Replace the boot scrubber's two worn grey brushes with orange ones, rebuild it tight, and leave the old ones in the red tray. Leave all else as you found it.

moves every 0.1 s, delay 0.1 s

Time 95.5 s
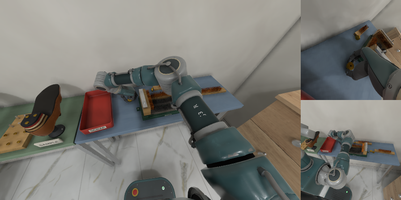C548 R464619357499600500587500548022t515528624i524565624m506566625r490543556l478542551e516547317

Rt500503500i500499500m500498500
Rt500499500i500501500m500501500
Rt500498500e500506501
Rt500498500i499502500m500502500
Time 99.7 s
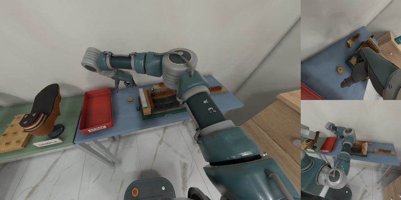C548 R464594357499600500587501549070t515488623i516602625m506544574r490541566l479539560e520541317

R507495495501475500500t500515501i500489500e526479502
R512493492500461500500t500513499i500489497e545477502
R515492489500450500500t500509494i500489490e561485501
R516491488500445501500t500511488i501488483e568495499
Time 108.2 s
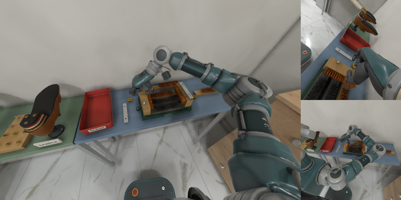C548 R490592342499600501403499476021t516522606i517572608m506544574r490540566l479539560e581559309

R563498516e529500479
R563500515e525502480
R563501515e522500481
R563502516
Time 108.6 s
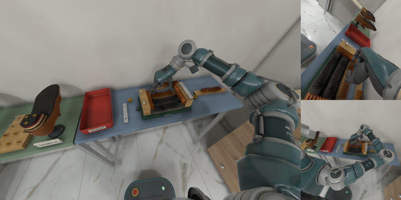C548 R516591349499600501403499476021t516522606i517572608m506544574r490540566l479539560e594559300

R563502516
R556501514
R543500510500500499500
R526500506
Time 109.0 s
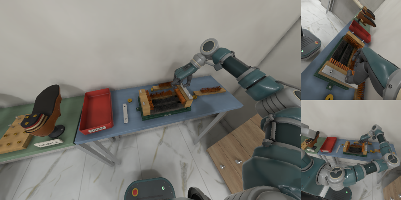C548 R542592356498600501403499476021t516522606i517572608m506544574r490540566l479539560e600560294

R511500502
hold
hold
hold
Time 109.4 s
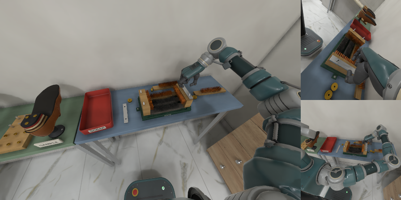C548 R549593358499600501403499476021t516522606i517572608m506544574r490540566l479539560e601560293

R499507498
R499516498
R499521498e501506499
R499518499e501503499
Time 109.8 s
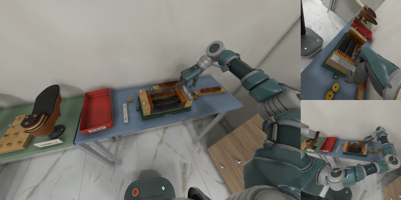C548 R549597358499600500403499476021t516522606i517572608m506544574r490540566l479539560e601561293

R499511499
hold
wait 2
Rt501505500i501495500
Rt501511500i501489501
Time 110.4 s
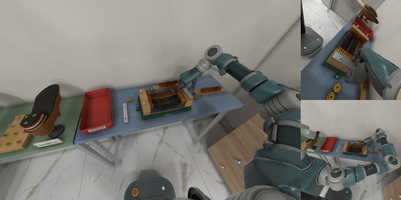C548 R549600358499600501403499476021t516522606i517572607m506544574r490540566l479539560e601561292

R499500499500499499500t501511500i501489501
hold
R500501499t500495499i500500499
R500502499501500500500t500497498i501498498m500500499r500500499l500500499
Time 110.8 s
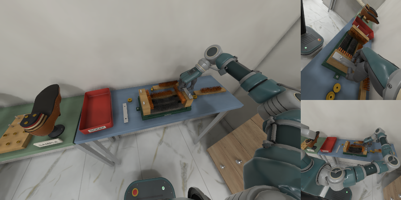C548 R549600358500600501403500476008t517530607i518564608m506544574r490540566l479539560e601561293

Rt500500498i501496498m500500497r500500497l501500497
Ri501495499
Rt501504499i501494499m500500497r500500497l501501497
R500499499t501504499i501494499m500500497r500500497l501500497
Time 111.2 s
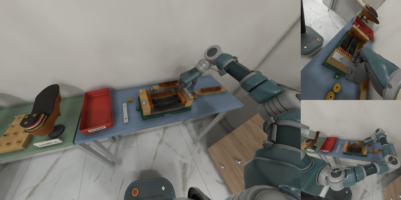C548 R549600358499600501403500476010t517528606i518562607m506544571r490540564l479539557e601561293

R500495499t500505498i500493498m500500497l500500498
R500490499t500504498i501493497m500500497r500500497l500500498
R499485499i501492496m500500497l500500498
R499484499m500500497r500501497l500501498
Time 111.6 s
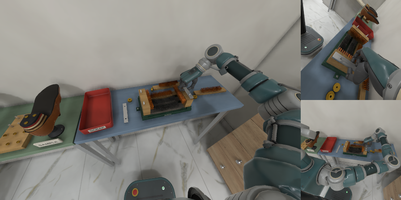C548 R549599358500600501403500476008t517530606i518563608m506544568r490540560l479539554e601560292

R499483500500501500500
R501482502500504500500m500501497r500501498l500501499
R507478510500515500500
R514477520500529500500
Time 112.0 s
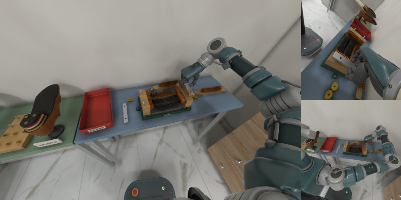C548 R549592359500600501403500478009t518530606i518563608m506544564r490541557l479541552e601558293

R520483529500542500500r499501499l500501499
R523494535500550500500e511493487
R525507538500554500500
R525516538501554499500
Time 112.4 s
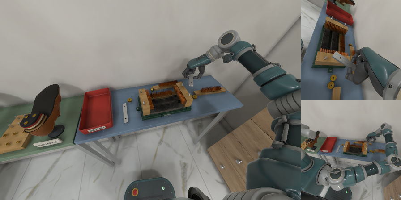C548 R557586370500600500405500531009t518530606i518563608m506545563r490542556l478542551e604555290

R524531535501552499500
R522542532501547500500
R517553525501537500500
R512557518501527499500e494513507
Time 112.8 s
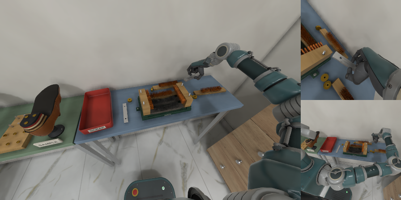C548 R567597385499600500450500587009t518530606i518563608m506545563r490542556l478542551e606557288

R506554509501516499500e495512505
R502546503501508499500
R500533499
R499520499
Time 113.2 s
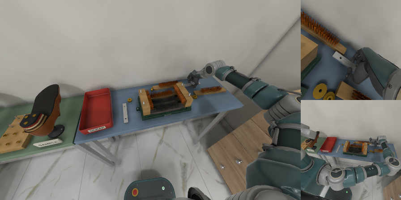C548 R571618391500600500475500597009t518530606i518563608m506545563r490542556l478542551e604562289

R499508499
Rt498503498r500501499
hold
hold
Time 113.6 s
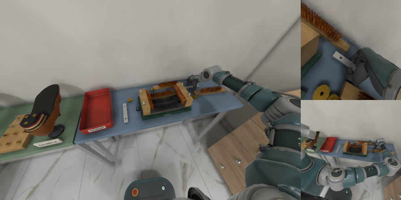C548 R571623391500600501476499597009t518530606i518563608m506545563r490542556l478542551e603564290

Rt500502499i501496498
Rt501500500i500499500
Rt501499500i500501500
Rt500498500i500502500
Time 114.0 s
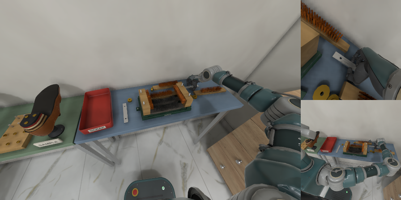C548 R571623391500600501476499597009t518530607i518563607m506545563r490543556l478542551e603564290

Rt500497500i500503500
Rt499496500i499503500
Rt499494501i499506501m500499504r500500503l500499503
Rt499495501i499507501m500498507r500499504
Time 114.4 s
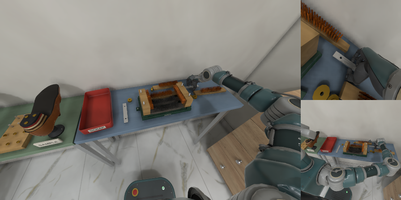C548 R571624391500600501476499597013t518527606i518565607m506545563r490543556l478542551e603564290

Rt499496500i499506501m500498507r500498507l501498506
Ri499504501m500500506r500499504
Rt499500500i500502501m500501505r500499506l501499505
Rt500502500i500499500m500501503r500499503
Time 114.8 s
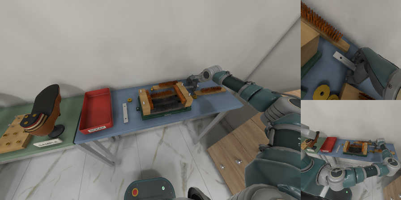C548 R571624391500600501476499597019t517522606i517570607m506543571r490541562l479539557e603564290

Rt501505499i501496499m500500499r500499500l500500499
Rt501507498i501494498m500500497r500500497l501500497
R499494499m500500497
R499484499i500497500m500500497r500500497l501501497
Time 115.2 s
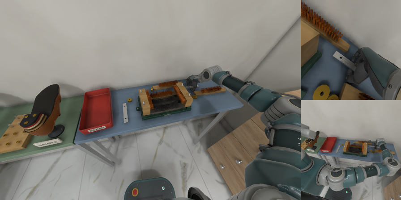C548 R571624391500600501476499597014t517526605i518567606m506543572r490540563l479539557e603564290

R499474499t500496502i499505503m500500503r500500502l500500502
R499472498i499505502m500500504r500501503l500499502
R499478499l500499503
R499489499r500500502l500500502
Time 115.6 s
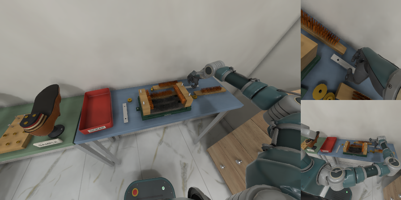C548 R571616391500600501476499597015t517526606i517568608m506543573r490540564l479539558e604562289

hold
hold
Ri500500501
Rt500498503i500504506m500500504
Rt500488513i500515515m499504521
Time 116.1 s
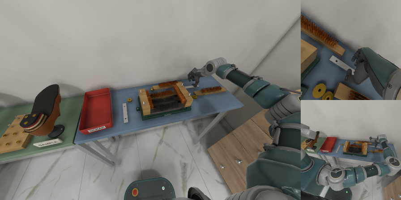C548 R571613391500600501476499597017t517525607i517570608m506543574r490540566l479539559e604561289

Rt500477517i504528516m498527543
Rt499470512i506529509m500552544
Rt499476504i505516502m501551527
Ri503504500m502535508
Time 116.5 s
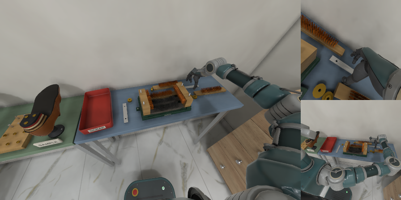C548 R571613391500600501476499597079t517497624i521602625m505580623r490540566l479539559e604561289

Rt499495499i502502499m501517500
Rt499498499
hold
R499497498500499500500t499506501i500499500m500498500
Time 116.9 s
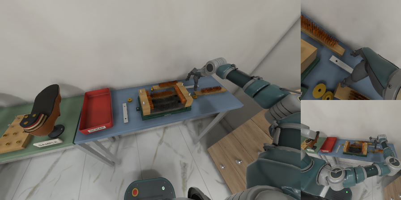C548 R571613391500600501476499597096t516489623i523602626m506606625r490540566l479539559e604561289

R496490495500495500500t499512502i500494500m500492500
R492481490500488500500t500516501i500492499m500488500
R486469482500478500500t500512500m500489500
R480459475500469500500t500503500i500493499m500489500
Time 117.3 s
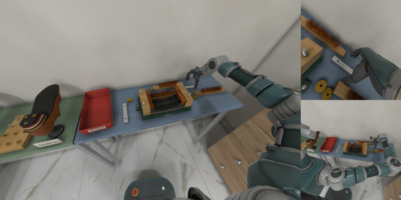C548 R569608388500600500464500593077t515502625i523593626m506596625r490540566l479539559e605560288

R476456469500460500500t500502500m500495500
R472459465500454500500t500502500i500499500m500501500e499491502
R470468462499450501500t500508500i500499500m500501500l500500499e495492507
R468479460499448501500t500501500m500498500l501500500
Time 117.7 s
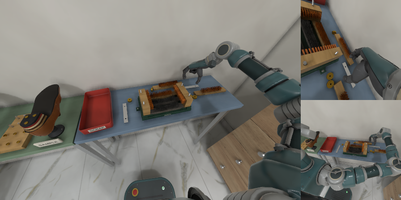C548 R559592376500600502419499559068t515506625i523589625m506590625r490540566l479539559e606557287

R469494460499449500500t500502500i500497500
R471504463499452500500t500497500i501499500l500500501
R478510470499462500500
R484511479499474500500i500501500
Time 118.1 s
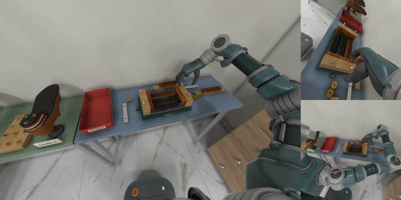C548 R548589360500600502400500493065t515508625i524587625m506588626r490540566l479539560e603557291

R492508488499487500500
R496503495
R499500499500499500500
hold
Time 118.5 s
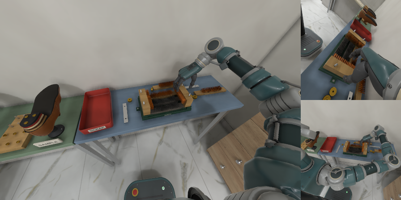C548 R545592356500600501403500476066t515506625i524587625m506588626r490540566l479539560e601559293

hold
R499506498
R499513497500501500500
R500516497e502503498
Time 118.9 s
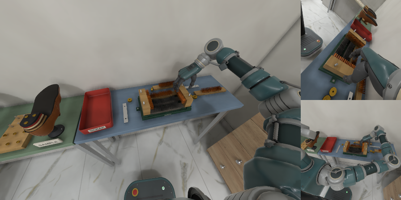C548 R545594356500600501403500476066t515506625i523587625m506588626r490540566l479539560e601559293

R500516498
R499516499
R499515499
R499508499
